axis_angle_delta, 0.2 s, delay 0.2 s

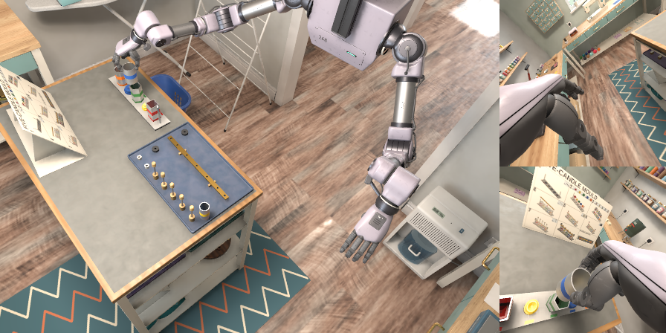R 508 -687 215, 0 1 -100, 74 -67 0, 43, tips 15 18 124, 23 76 125, 5 76 125, -12 43 56, -28 40 51. L 592 425 292, 0 0 -100, -100 0 0, 96, tips 15 12 123, 26 -105 124, 5 -106 125, -16 -106 122, -40 -102 103. Base. Camera 1203 394 1292, -49 -30 -82, -62 78 9

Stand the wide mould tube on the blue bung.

right position: -2.4 -7.2 -3.3; rotation: -0.02 0.00 -1.00 11.6; gripper: 2.8; thumb: 0.5 4.2 -1.5; index: -0.2 -2.3 -0.6; middle: 0.0 -2.2 -0.8; ring: 0.0 0.0 0.0; little: 0.0 0.0 0.0
left position: 0.0 0.0 0.0
base: 0.0 0.0 0.0
